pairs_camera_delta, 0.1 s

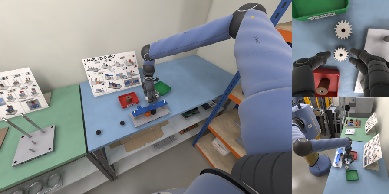R 18 0 914, 0 72 70, 44 63 -64, 55, tips 0 -39 176, 15 38 178, -15 38 178. Base. Camera 673, 0 -72 -70

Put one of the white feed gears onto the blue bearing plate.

position x=+0 y=+0 z=+0 grip=-4 thumb thumb_x=+0 thumb_y=+4 thumb_z=+0 index index_x=+0 index_y=-4 index_z=+0 middle middle_x=+0 middle_y=-4 middle_z=+0 | base forward=+0 left=+0 turn_left=+0.0
